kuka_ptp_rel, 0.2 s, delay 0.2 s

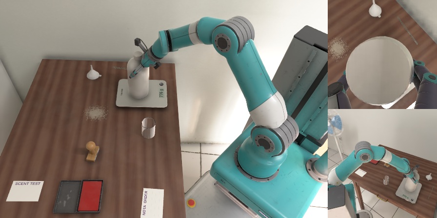R joints 92 39 90 15 23 54, 66 -559 153, 10 -54 -84, -98 -18 0, 79, tips 0 -48 122, 10 46 123, -10 46 123. Torso joints 519. Camera 623 54 873, -50 -42 -76, -69 72 6

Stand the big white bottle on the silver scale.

PTP_REL {A1 0.08, A2 -0.69, A3 0.48, A4 -0.12, A5 0.23, A6 -0.05}
GRIP(86.2)
SET_thumb({thumb_x 0.0, thumb_y -3.9, thumb_z -0.3})
SET_index({index_x 0.0, index_y 3.1, index_z -0.3})
SET_middle({middle_x 0.0, middle_y 3.6, middle_z -0.4})
